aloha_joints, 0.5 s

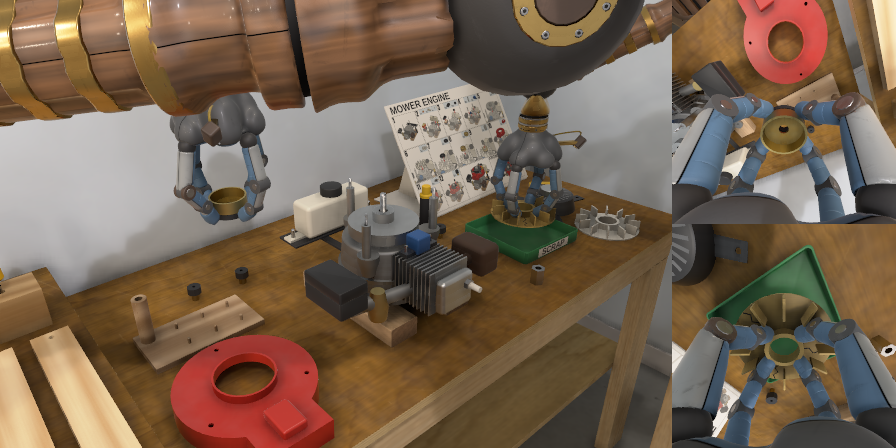R joints 58 89 -120 97 84 -60 -69, 645 -399 822, 0 0 -100, -35 94 0, 43, tips 0 -32 178, 32 0 178, 0 31 178, -31 0 178. L joints 63 84 -91 121 84 -92 -8, 577 293 1029, 0 0 -100, -42 91 0, 45, tips 0 33 177, 33 0 177, 0 -32 177, -32 1 177. Torso joints 370. Base. Camera -173 508 1373, 79 -41 -45, -48 -88 -4
[1.108, 1.471, -1.588, 2.117, 1.472, -1.605, -0.134, 0.23, 0.000, 0.033, 0.177, 0.033, 0.000, 0.177, 0.000, -0.032, 0.177, -0.032, 0.001, 0.177, 1.015, 1.550, -2.102, 1.701, 1.470, -1.047, -1.205, 0.22, 0.000, -0.032, 0.178, 0.032, 0.000, 0.178, 0.000, 0.031, 0.178, -0.031, 0.000, 0.178, 0.370, 0.000, 0.000, 0.000]

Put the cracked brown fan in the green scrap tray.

[1.108, 1.475, -1.582, 2.119, 1.478, -1.608, -0.133, 0.15, 0.000, 0.009, 0.165, -0.001, 0.001, 0.157, 0.000, 0.002, 0.158, 0.000, 0.002, 0.159, 0.982, 1.486, -2.152, 1.626, 1.429, -0.995, -1.211, 0.15, 0.000, -0.008, 0.164, -0.002, -0.001, 0.157, 0.002, -0.003, 0.157, 0.002, -0.001, 0.158, 0.367, 0.000, 0.000, 0.000]
